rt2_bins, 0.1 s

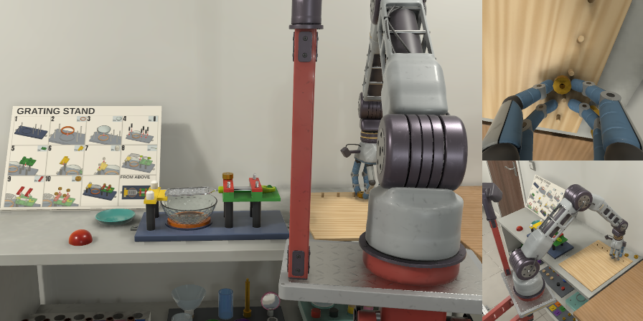R 877 14 863, 0 0 -100, 90 44 0, 24, tips 18 -20 146, 18 20 147, -18 16 146, -18 -16 146. Base. Camera -589 170 1281, 96 14 -22, 15 -99 0

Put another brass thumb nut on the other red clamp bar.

0 128 128 130 128 128 128 244 128 132 125 128 123 125 128 122 124 128 133 125 128 128 128
